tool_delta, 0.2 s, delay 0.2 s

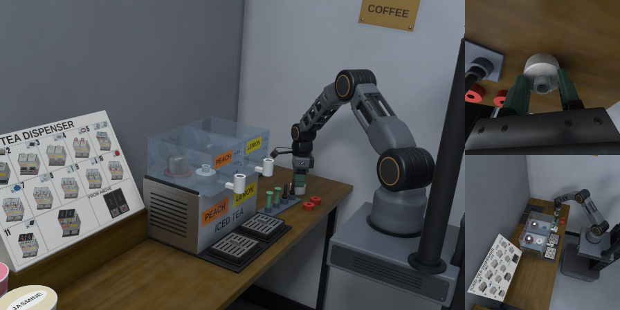R 289 688 1724, 1 100 0, 4 0 100, 44. Base. Camera 733, 2 33 94, 100 -6 0

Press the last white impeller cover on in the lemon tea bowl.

R500500500500500500456 B500500500
